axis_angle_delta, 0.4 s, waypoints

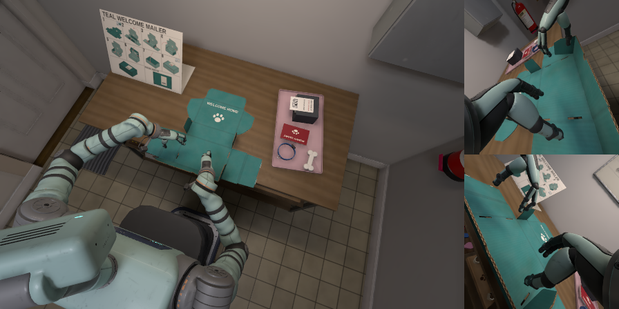R 418 -55 894, 20 1 -98, 91 37 19, 51, tips 12 8 105, 17 72 105, 3 72 105. L 453 121 893, -8 -5 -100, -54 84 1, 72, tips 13 3 105, 18 -80 107, 3 -82 106. Base. Camera 201 -231 1797, 31 10 -95, 33 -94 1

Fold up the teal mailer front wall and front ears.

right position: 3.6 2.4 -0.6; rotation: -0.15 0.44 0.88 17.0; gripper: 8.0; thumb: 0.0 -1.5 0.0; index: 0.0 1.3 0.0; middle: 0.0 1.4 0.0
left position: -7.3 4.0 0.6; rotation: 0.34 -0.45 0.83 5.8; gripper: 6.4; thumb: 0.0 -0.5 0.0; index: 0.0 -0.1 -0.1; middle: 0.0 0.4 0.0
base: 0.0 0.0 0.0
